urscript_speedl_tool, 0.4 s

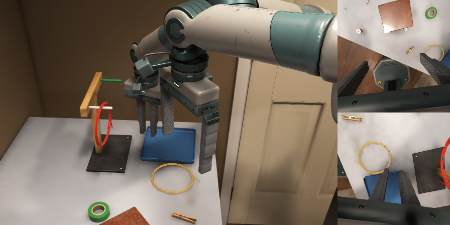R -56 665 892, 0 100 0, -92 0 40, 26. L 39 467 573, 0 100 0, -51 0 86, 128. Camera 840, 1 56 83, 100 -1 0

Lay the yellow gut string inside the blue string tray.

speedl(in_tool([-0.017, -0.027, 0.156, 0.02, 0.00, 0.18]), a=5) # right
rq_move(204) # right
speedl(in_tool([0.000, 0.000, 0.000, 0.00, 0.00, 0.00]), a=5) # left
rq_move(0) # left
